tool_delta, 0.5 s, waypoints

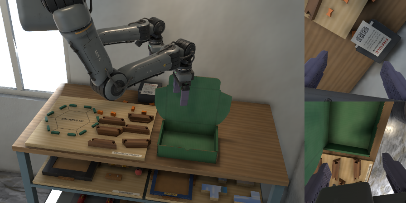R 139 736 1235, 0 100 0, 21 0 -98, 94. L 34 768 1580, 0 100 1, -21 -1 98, 94. Base. Camera 1007, 2 53 85, 100 -3 0

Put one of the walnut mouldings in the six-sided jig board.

R500500500 L621434606484495528500
